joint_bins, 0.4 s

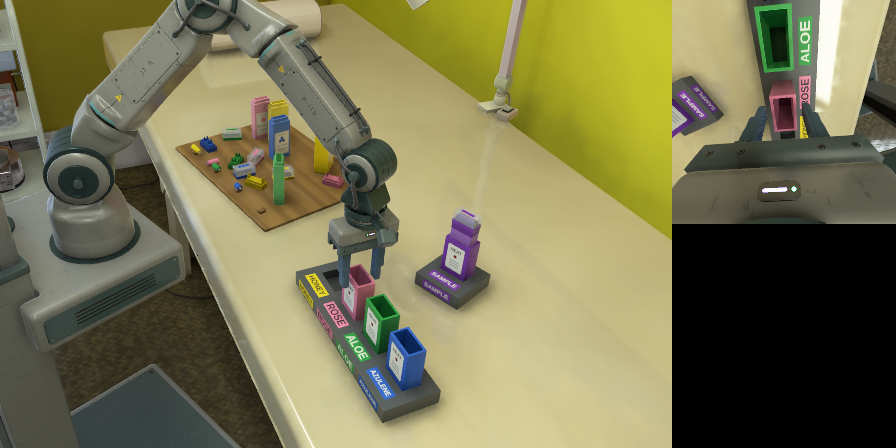R joints 33 36 -36 102 26 50 30, 324 -440 113, 0 -1 -100, -94 35 0, 51. Torso joints 514. Base. Camera -377 -1025 886, 59 55 -59, 70 -71 4

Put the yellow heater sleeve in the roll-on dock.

105 103 129 138 109 134 122 117 128 128 128 128
